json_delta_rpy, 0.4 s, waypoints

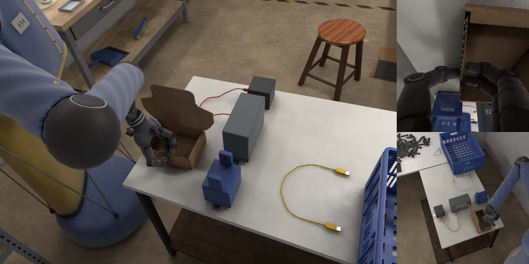R 517 -324 33, 34 -19 -92, 48 88 0, 7, tips 0 -17 159, 15 13 160, -15 13 160. Base. Camera 661 -994 894, -2 66 -75, 99 -11 -12

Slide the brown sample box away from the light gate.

{"arm": {"grip": 0.00, "thumb": {"thumb_x": 0.0, "thumb_y": 5.0, "thumb_z": -1.6}, "index": {"index_x": 0.0, "index_y": -5.7, "index_z": -1.7}, "middle": {"middle_x": 0.0, "middle_y": -4.9, "middle_z": -0.7}}, "base": {"forward": -0.1, "left": 0.0, "turn_left": 0.0}}
